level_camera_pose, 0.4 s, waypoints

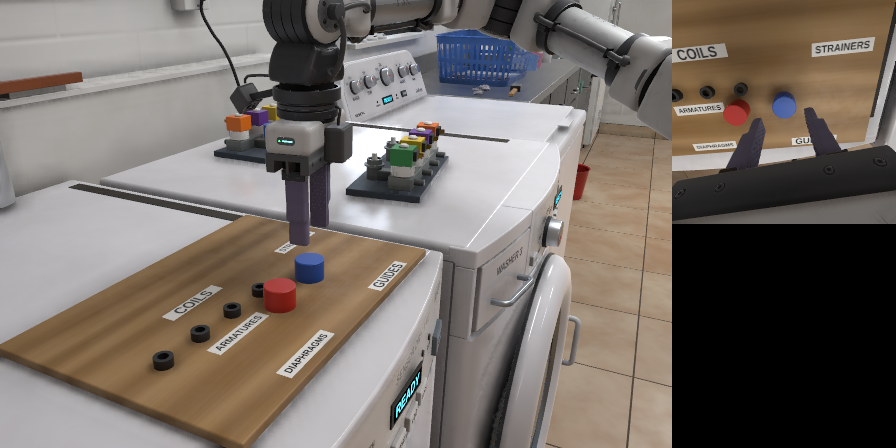R -29 241 619, 1 100 0, 34 0 94, 49. Base. Camera 317, 0 36 93, 100 0 0
R493560405501600500534500594049 B500500500

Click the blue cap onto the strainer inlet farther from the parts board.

R493571405
